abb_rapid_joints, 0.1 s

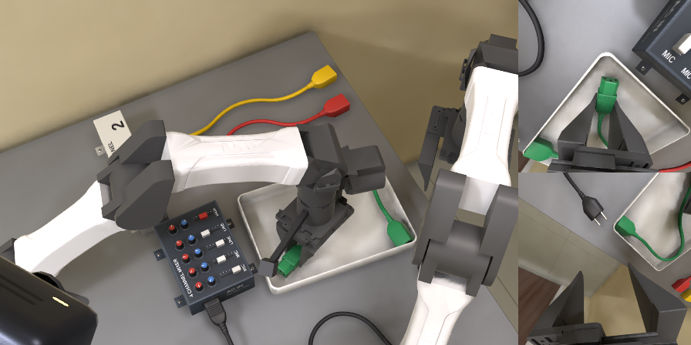R joints 1 26 73 81 89 -1, 400 -292 118, -1 2 -100, -3 100 2, 75. L joints 58 51 55 75 86 36, 263 -88 17, -6 -1 -100, 37 93 -4, 25. Camera -198 -225 1120, 46 19 -87, 33 -94 -3
T_ROB_R: MoveAbsJ [0.8,25.9,73.4,81.3,88.9,-0.8], vmax, fine, tool0;
T_ROB_R: g_MoveTo 75.0;
T_ROB_L: MoveAbsJ [57.6,51.1,55.5,74.8,86.5,35.8], vmax, fine, tool0;
T_ROB_L: g_MoveTo 24.6;

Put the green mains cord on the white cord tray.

T_ROB_L: MoveAbsJ [57.6,51.3,55.2,75.1,86.2,35.4], vmax, fine, tool0;
T_ROB_L: g_MoveTo 14.6;
